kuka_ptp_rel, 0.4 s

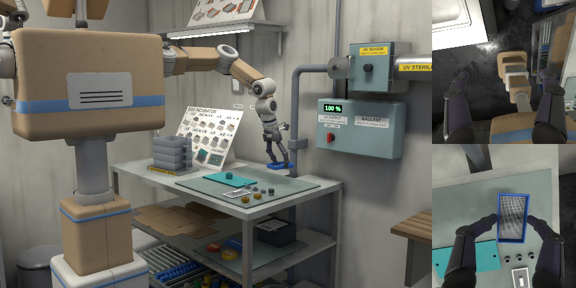R joints 121 79 97 87 49 -7 -71, -96 -720 91, -4 -26 -97, -99 13 1, 51, tips 0 -19 146, 0 49 146. L joints 142 1 -129 82 -61 55 -103, 430 124 398, 1 0 -100, -1 -100 0, 126, tips 0 75 146, 0 -74 147. Torso joints 636. Base. Camera -1263 429 458, 80 -58 -18, -59 -81 -1

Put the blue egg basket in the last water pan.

R: PTP_REL {A1 0.82, A2 -7.93, A3 0.51, A4 9.98, A5 -2.16, A6 -1.78, A7 3.71}
R: GRIP(35.8)
L: PTP_REL {A1 -0.05, A2 0.03, A3 -0.09, A4 -0.06, A5 0.04, A6 0.02, A7 -0.08}
